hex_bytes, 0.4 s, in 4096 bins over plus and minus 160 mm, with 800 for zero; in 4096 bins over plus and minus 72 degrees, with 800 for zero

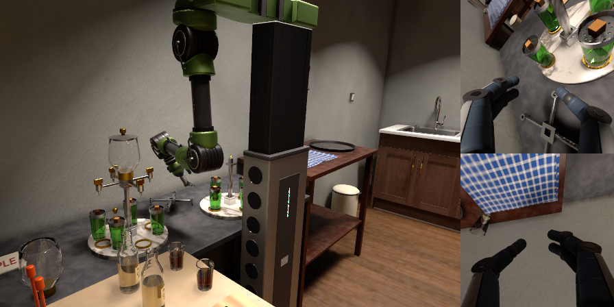R 364 113 1909, -33 87 38, -76 0 -65, 34, tips 0 -26 146, 12 25 147, -12 25 146. L -172 457 1402, 48 63 61, 16 63 -76, 58, tips 0 38 145, 12 -37 147, -12 -37 147. Base. Camera 608, 0 23 97, 100 -2 0

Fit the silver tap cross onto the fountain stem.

7FB800806800800800BA38008008008008008008008008004A189E7195E679FA168A6800800800800800800800800800800800800
